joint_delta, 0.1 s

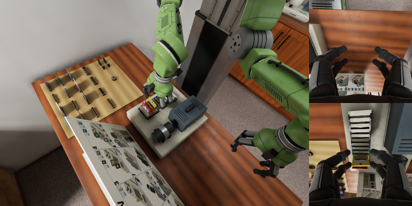R joints -49 -12 55 50 38 -121 0, 349 86 121, -1 -11 -99, -1 99 -11, 46, tips 19 -31 146, 18 31 146, -18 32 147, -18 -31 147. L joints 54 -22 33 97 53 -139 -91, 259 444 150, 0 0 -100, 0 100 0, 67, tips 18 41 146, 18 -41 146, -18 -41 146, -18 41 146. Torso joints 810. Base. Camera 600 329 623, -39 -39 -83, -78 62 8

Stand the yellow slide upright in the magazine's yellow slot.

R506491496513499518485501t500500500i500500500m500496500r500504500 L500500500500500500500501t500500500i500499500m500499500r500500500 B500500500
